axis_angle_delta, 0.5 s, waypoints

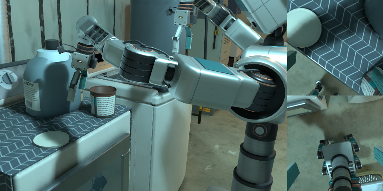R 417 -33 310, 0 0 -100, 0 -100 0, 144. L 693 366 154, 20 9 -98, 43 -90 0, 144. Camera -42 1180 509, 45 -84 -31, -88 -48 4

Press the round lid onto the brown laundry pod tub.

right position: 0.0 0.0 0.0; rotation: -0.96 0.19 -0.18 0.1
left position: -0.3 12.9 -8.8; rotation: 0.27 -0.57 -0.78 4.5
